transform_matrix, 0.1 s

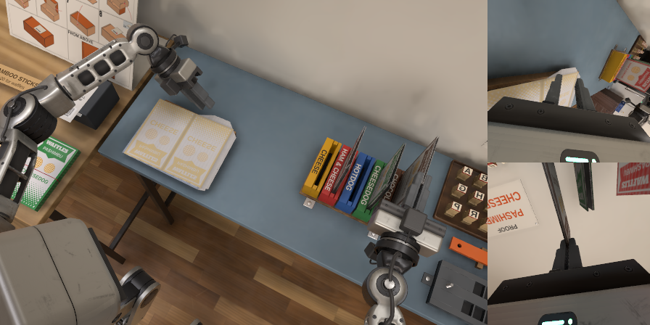R 658 -302 238, 98 21 0, -21 98 0, 4. L 606 190 71, 14 -65 -74, 15 -73 67, 26. Base. Camera 254 -224 906, 32 26 -91, 63 -77 0
right matrix: -0.003 -0.212 0.977 0.658 -0.001 0.977 0.212 -0.302 -1.000 -0.001 -0.003 0.238; gripper: 0.004
left matrix: 0.979 0.153 0.135 0.606 0.204 -0.728 -0.655 0.190 -0.002 0.669 -0.744 0.071; gripper: 0.026
base: 0.000 0.000 0.000

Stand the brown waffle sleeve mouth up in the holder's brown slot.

right matrix: 0.012 -0.212 0.977 0.656 0.008 0.977 0.212 -0.303 -1.000 0.005 0.014 0.226; gripper: 0.000
left matrix: 0.979 0.153 0.135 0.606 0.204 -0.728 -0.655 0.191 -0.002 0.669 -0.744 0.070
